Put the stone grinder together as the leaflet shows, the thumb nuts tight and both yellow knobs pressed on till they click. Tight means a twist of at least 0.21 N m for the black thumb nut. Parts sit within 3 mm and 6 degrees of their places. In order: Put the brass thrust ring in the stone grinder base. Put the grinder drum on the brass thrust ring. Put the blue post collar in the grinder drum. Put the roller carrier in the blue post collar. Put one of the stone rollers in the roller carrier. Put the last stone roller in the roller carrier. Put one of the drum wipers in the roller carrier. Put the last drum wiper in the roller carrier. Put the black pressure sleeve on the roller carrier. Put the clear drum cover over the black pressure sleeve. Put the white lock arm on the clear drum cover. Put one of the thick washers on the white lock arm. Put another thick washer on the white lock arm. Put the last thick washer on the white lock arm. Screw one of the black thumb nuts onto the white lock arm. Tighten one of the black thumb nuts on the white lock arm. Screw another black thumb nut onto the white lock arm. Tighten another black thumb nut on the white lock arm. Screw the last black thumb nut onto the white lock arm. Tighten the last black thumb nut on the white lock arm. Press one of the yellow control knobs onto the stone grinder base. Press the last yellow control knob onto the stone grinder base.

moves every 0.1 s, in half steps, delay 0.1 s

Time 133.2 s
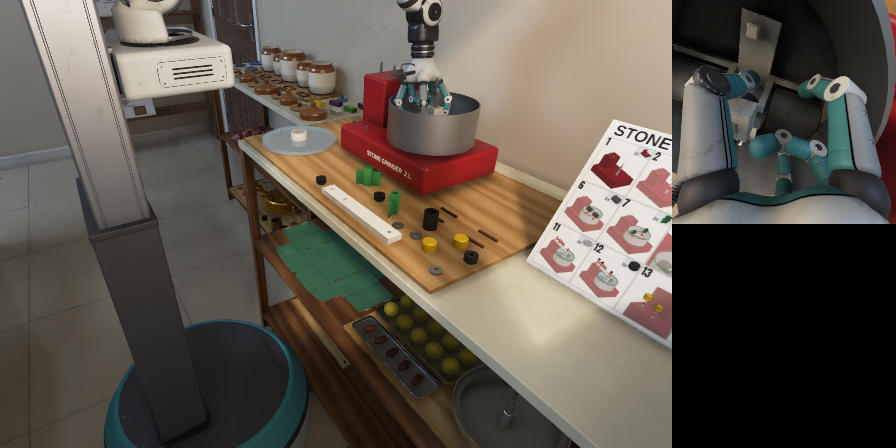C531 R557586535505599491508509599061t500445647i538487647m488483593r476532647l448483647e483458506

R498442499
R498440499
R499450498
R499466498
R499484498
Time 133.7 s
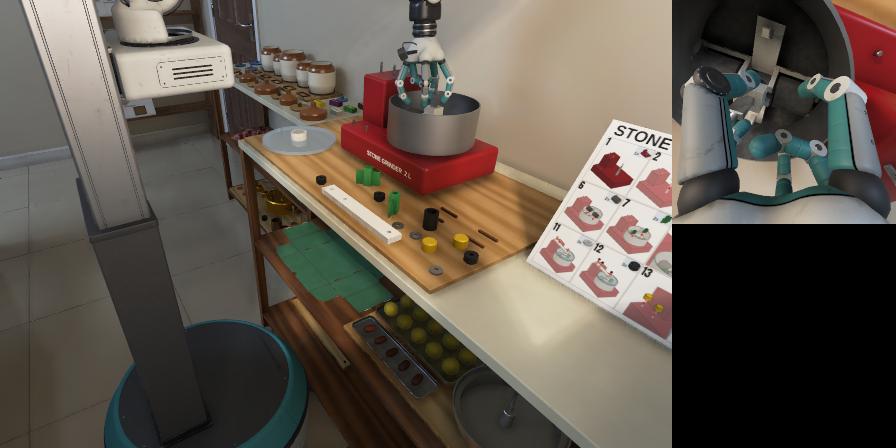C531 R557573535506599491508508599062t500445647i538487647m488483593r476533647l448483647e479451504

R499494498
hold
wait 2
Ri491503500r506492500
Ri492503501r505493501
Ri491503500r505492500
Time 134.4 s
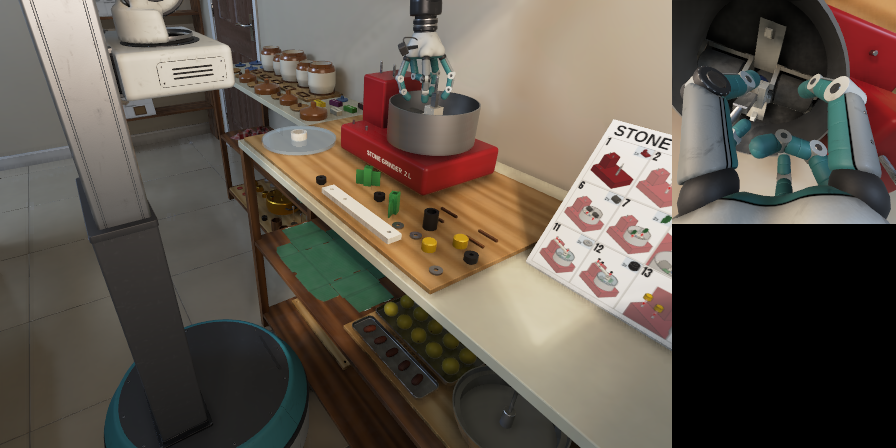C531 R557571535505599491508509599061t500445647i537488647m488483593r477531647l448483647e479451503

Ri492503499r505493499
hold
hold
Rr501499500
hold
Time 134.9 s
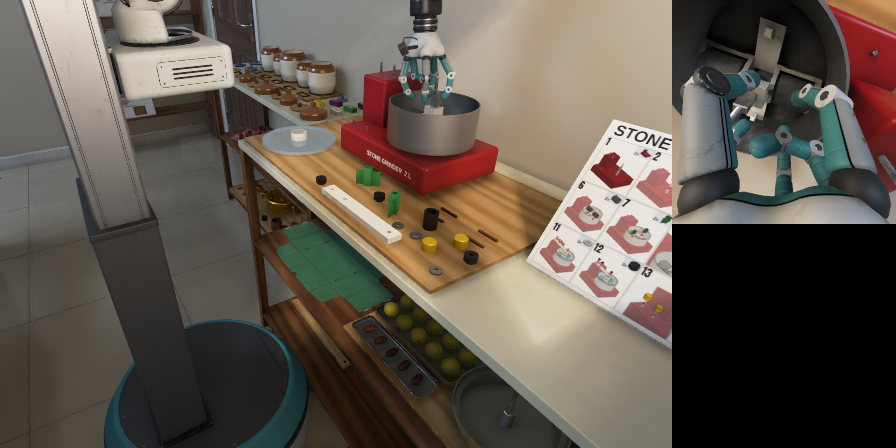C531 R557571535505599491508509599052t500445647i525492647m488483593r484521647l448483647e479451503

hold
R499476498
R497452497500502500500
R492428494500508500500
R485414490500520500500
R472406481502542501500
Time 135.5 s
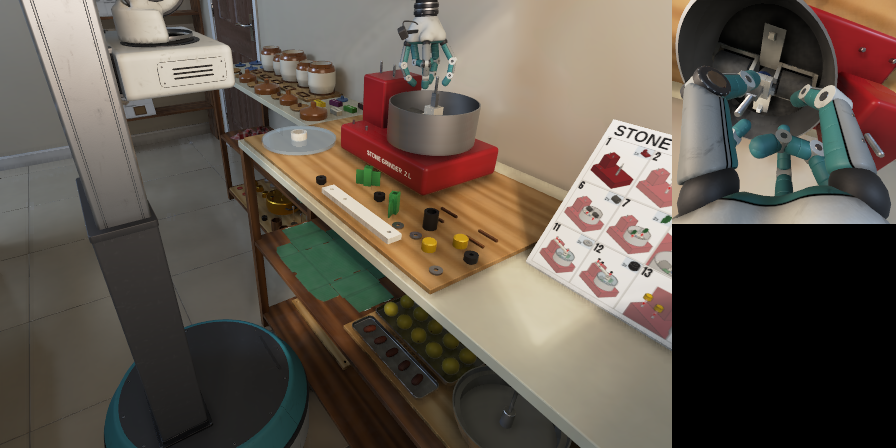C531 R556560535505599491512509599052t500445647i525492646m488483593r484521647l448483647e476446502

R459408472502560501500
R458416470502562501500
R463428473502556501500
R469452478502546501500
R473476478502542501500
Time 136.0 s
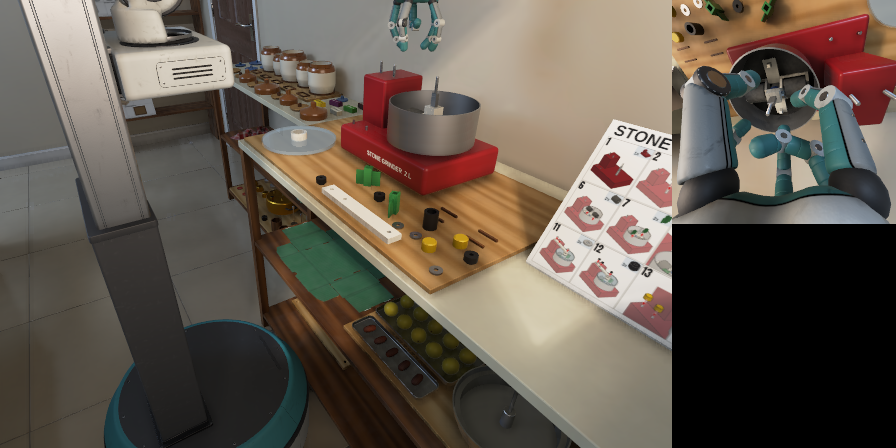C531 R547538529501600492558506581052t500445647i525492646m488483593r484521647l448483647e464433495

R473514470502548501500
R468548461502558501500
R464572454502564499500
R463582450502568499500
R461588449503570497500
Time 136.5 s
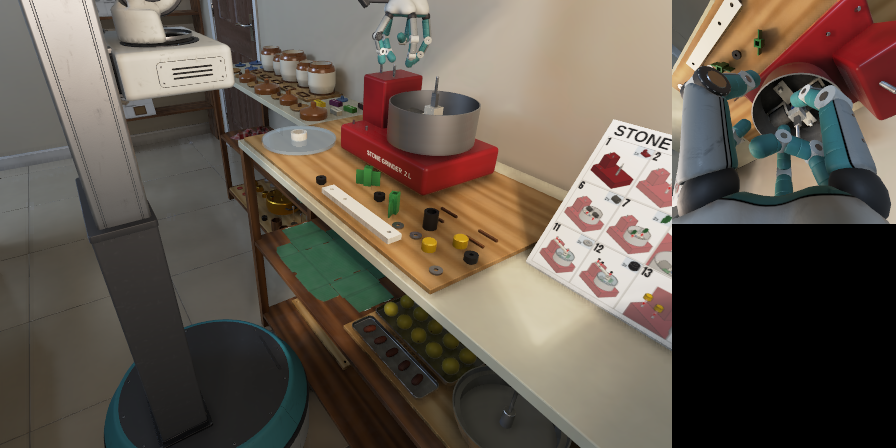C531 R539549520497600495591505542052t500445647i525492646m488483593r484521647l448483647e461430491

R461588449503572497500
R461588451501570498500
R463588450501570498500
R463588450501570498500
R461586451501570498500
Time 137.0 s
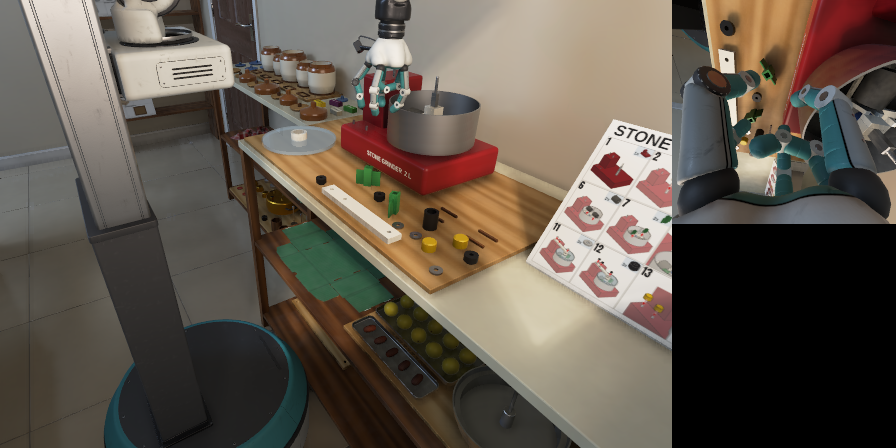C531 R529573506497600499597503477052t500445647i525492646m488483593r484521647l448483647e466433488

R464582454501566496500
R468574459499560496500
R475562472499550498500
R485552483499538498500
R493538491499528498500
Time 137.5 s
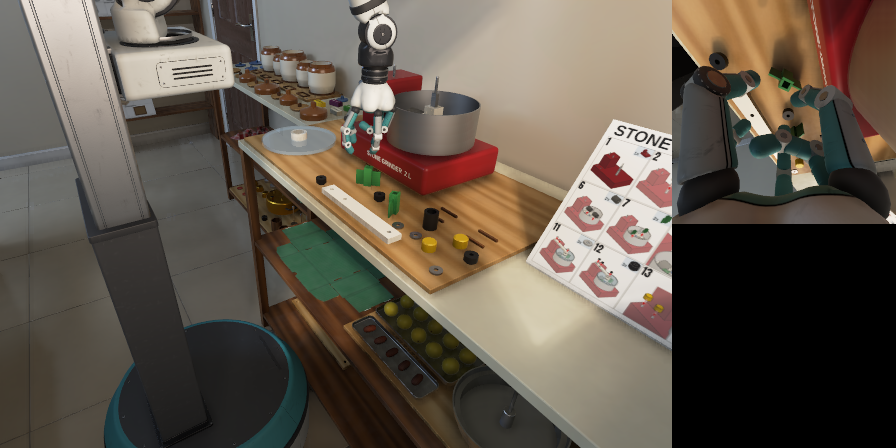C531 R521593497499600500571501429052t500445647i525492646m488483593r484521647l448483647e475440486

R497526497499520498500
R499512498
hold
hold
R498498499
hold
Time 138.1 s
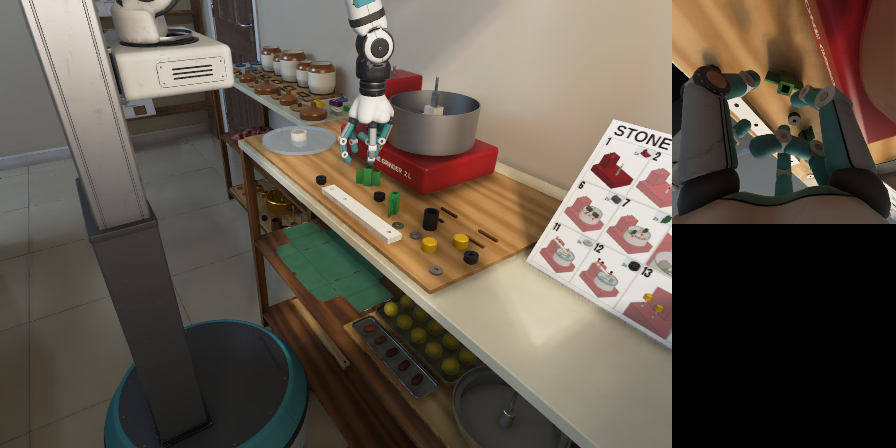C531 R521598496500600500562500421052t500445647i525492646m488483593r484521647l448483647e479444486

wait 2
R496514516
R494528529502500499500
R494540524
R497542513
R499536504
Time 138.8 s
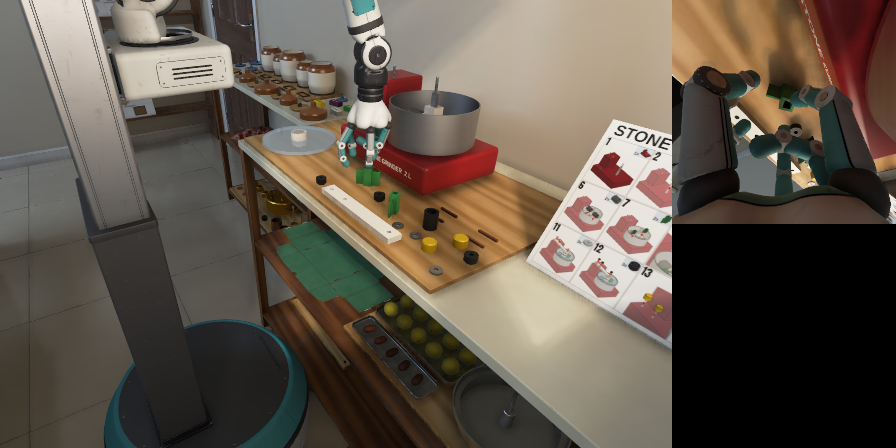C531 R520604500500600500562500421052t500445647i525492646m488483593r484521647l448483647e481448489

R498524501
R498510499
R498502499
hold
hold
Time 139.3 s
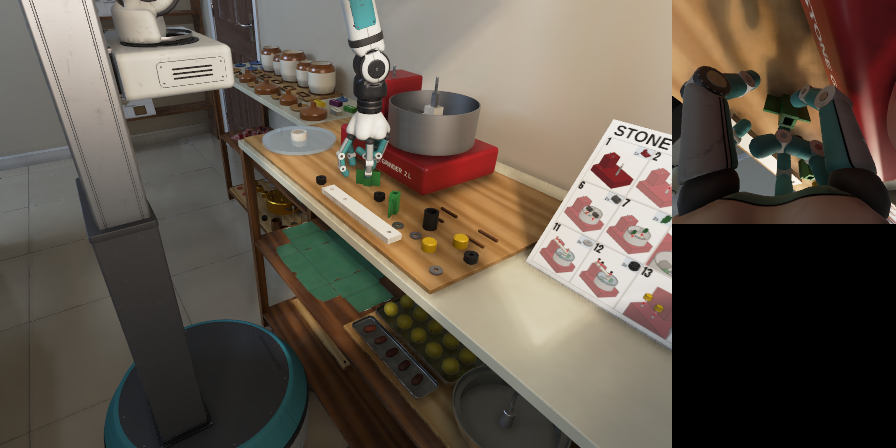C531 R520610501500600500562500421052t500445647i525492646m488483593r484521647l448483647e485452491

hold
Ri493502501r504494501
hold
Ri493502500r505493500
Ri494502499r504495499
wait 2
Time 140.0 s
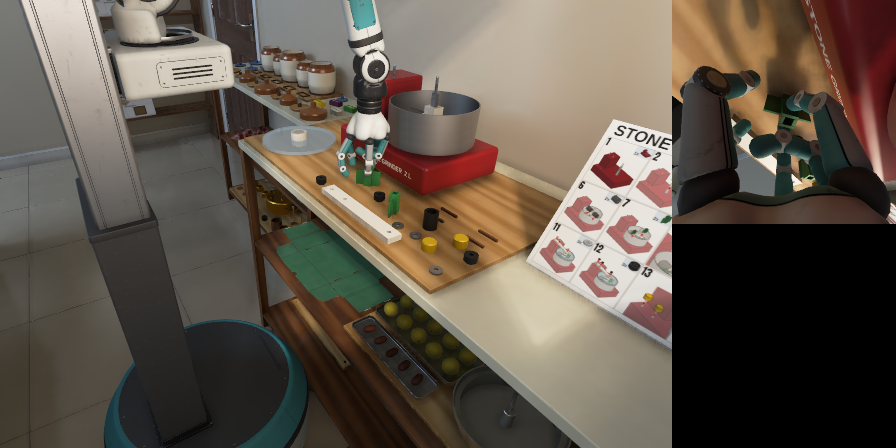C531 R520610501500600500562500421047t500445647i518494647m488483593r489515648l448483647e485452491

Ri497501499r502498498
Ri496502498r503497497
Ri495503498r504496496
Ri494504497r504495497
Ri493504497r504495497
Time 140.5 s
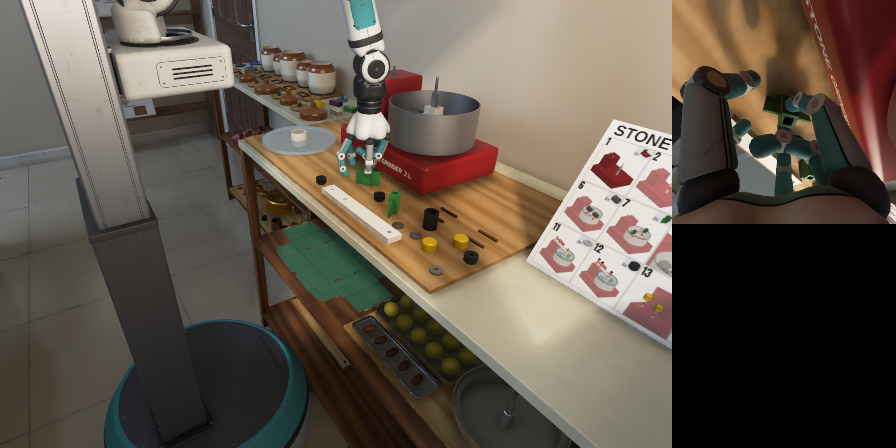C531 R520610501500600500562500421046t500445647i516494647m488483593r490514646l448483647e485452491

Ri493505496r505495498
R499494498
R499476498499496498500
R498450499499492498500
R498420499500484500500
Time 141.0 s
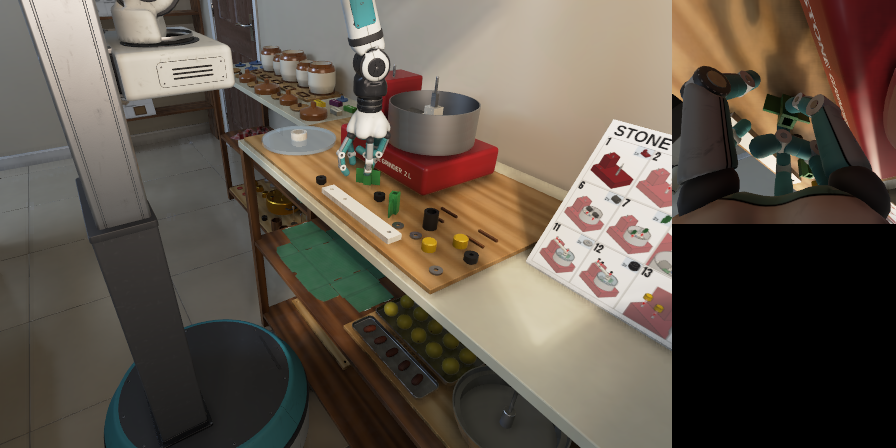C531 R520608501500600500563500422046t500445647i515495647m488483593r489513647l448483647e484451491

R500400500500476500500
R499390498501474502500
R500388500501472502500
R502386501500472500500
R507388502500472500500
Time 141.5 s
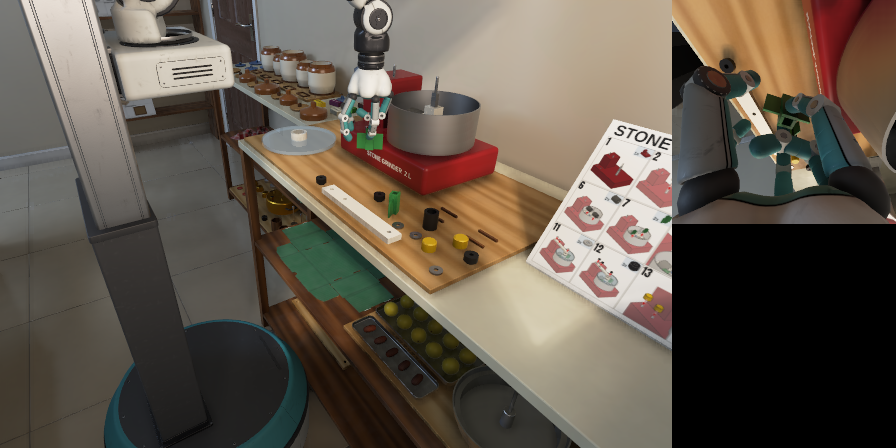C531 R520582501500600501577500437046t500445647i515495647m488483593r489513647l448483647e467434486

R511400503499472502500
R519416507499474502500
R529436513500478500500
R535456515500480500500
R550476523500482500500
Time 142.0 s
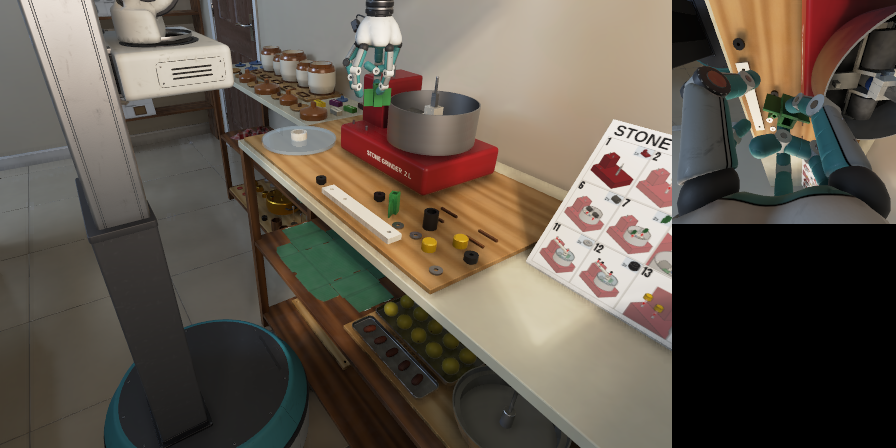C531 R524558503500600500591500457046t500445647i515495647m488483593r489513647l448483647e453425483

R566490529500482500500
R574500533500480500500
R571506532500478500500
R555522524500478500500
R538540516502480499500
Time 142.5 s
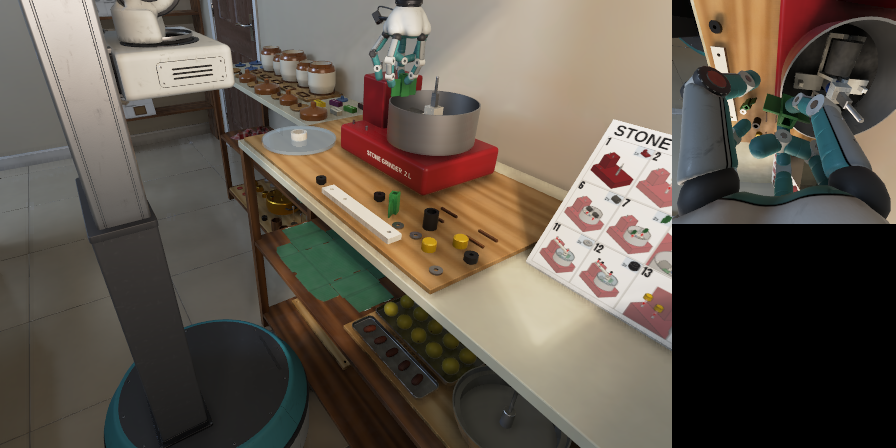C531 R542555512500600500597500475046t500445647i515495647m488483593r489513647l448483647e464431487

R519558507502480499500
R506564500501482498500
R499552498499488498500
R498532499499492498500
R498514499
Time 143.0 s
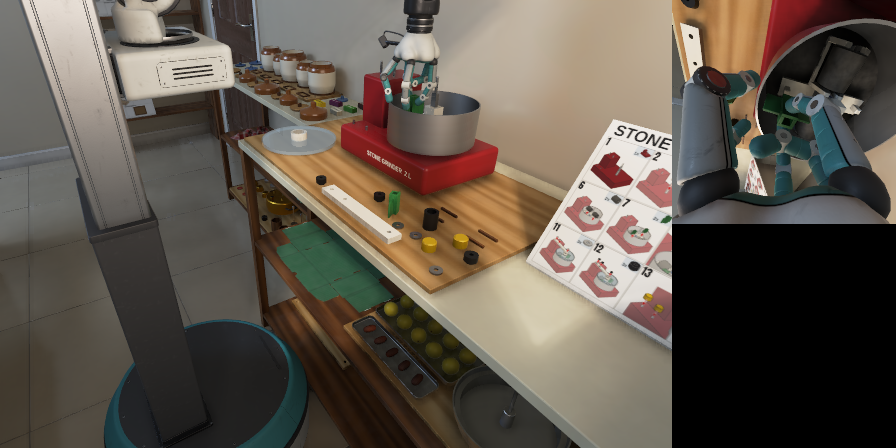C531 R547569514499600500600501491046t500445647i515495647m488483593r489513647l448483647e474440490

R498504499
hold
hold
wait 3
R498500499500496500500
R498504499500492500500
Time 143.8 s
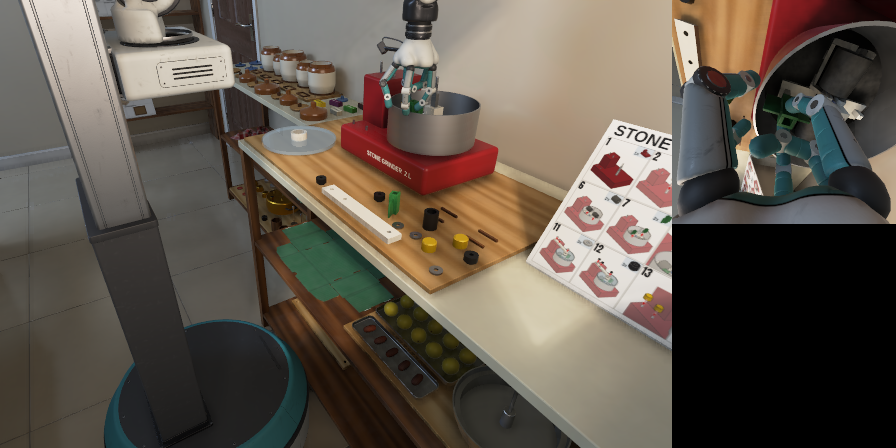C531 R547572514500600500600500493046t500445647i515495647m488483593r489513647l448483647e475441491

R499510498502492499500
R499516498502494499500
R499520498500496500500
R498522499
R498520499
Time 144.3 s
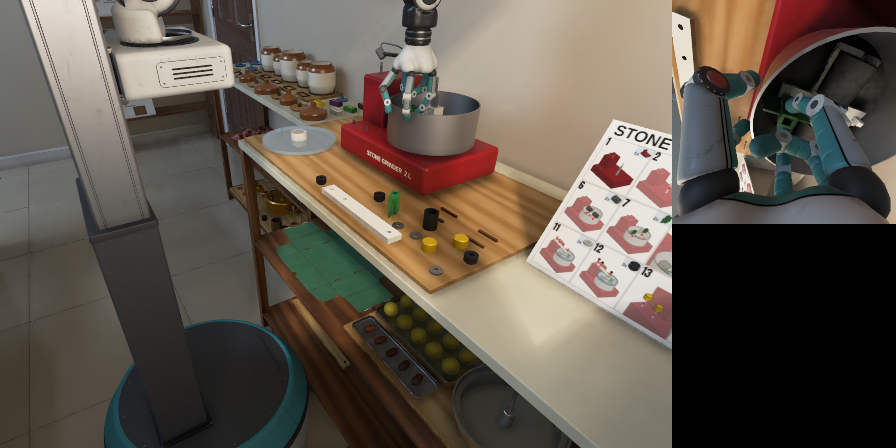C531 R547575514500600501600500499046t500445647i515495647m488483593r489513647l448483647e476443491

R498518499
R499510498
hold
hold
hold
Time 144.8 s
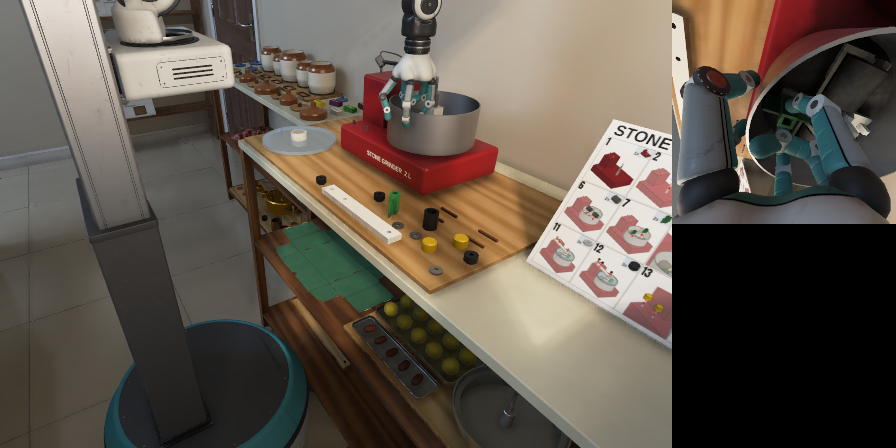C531 R547579514500600500600500499046t500445647i515495647m488483593r489513647l448483647e478445492

Ri507498500r496506500
hold
Ri507498500r496506500
Ri507497500r496506500
Ri504498500r498503500
hold
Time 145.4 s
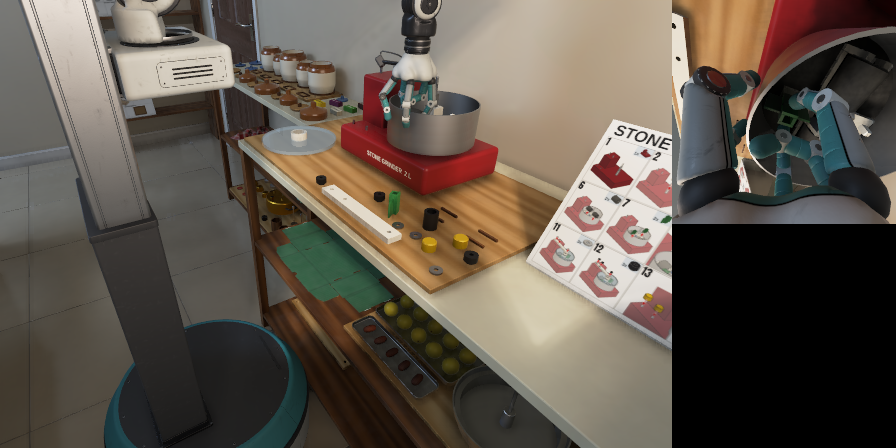C531 R547579514500600500600500499051t500445647i523493647m488483593r485520647l448483647e478445492

hold
hold
hold
R498478499
R493458498
R483444490500496500500
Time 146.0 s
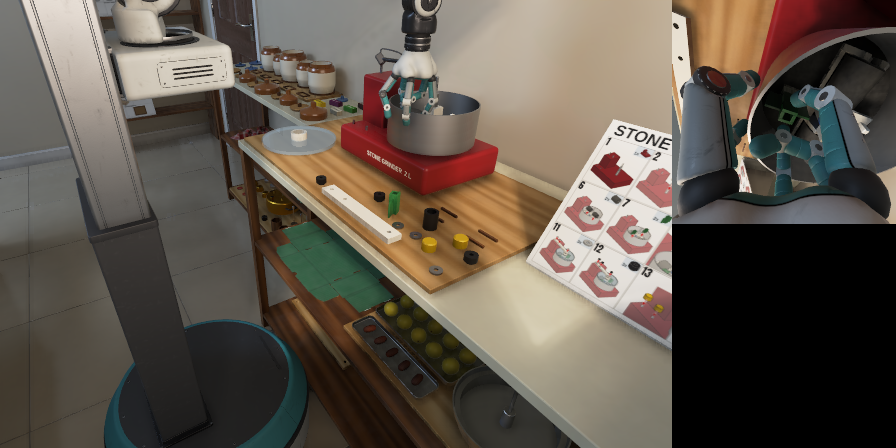C531 R547576514500600500600500499052t500445647i525492647m488483593r484521647l448483647e477444491

R472442483500492500500
R471452477500492500500
R474468474500492500500
R480490466500488500500
R483510455500486500500
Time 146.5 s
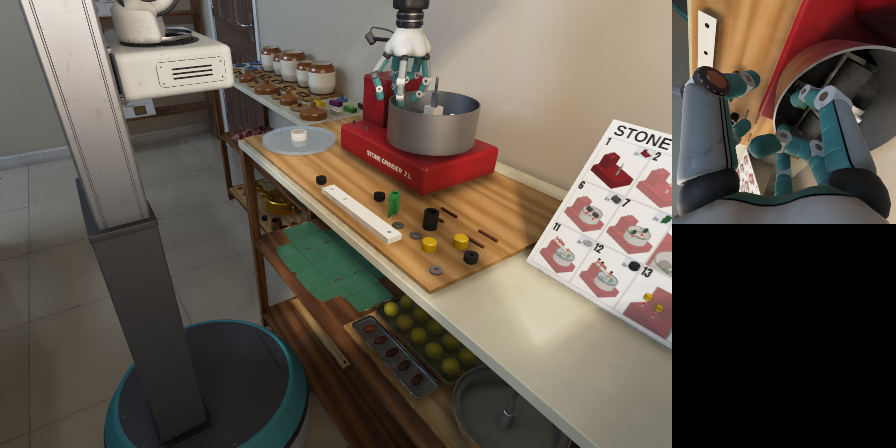C531 R541565509501600501600499506052t500445647i525492647m488483593r484521647l448483647e468435488

R486530437501484502500
R489544424501482502500
R491556417498480501500
R496560418498480499500
R496562420500480500500
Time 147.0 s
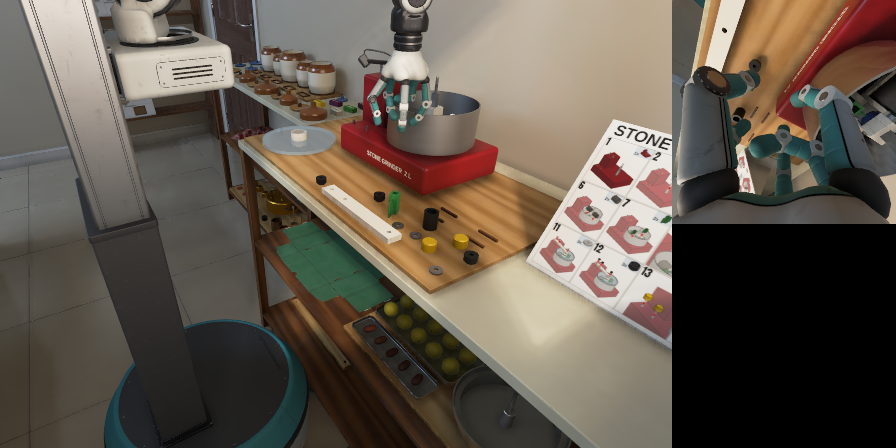C531 R538576491500600500597500523052t500445647i525492647m488483593r484521647l448483647e471436481

R499562421500480500500
R499560423499482498500
R498558428499482498500
R499550438498486501500
R500540450498488501500
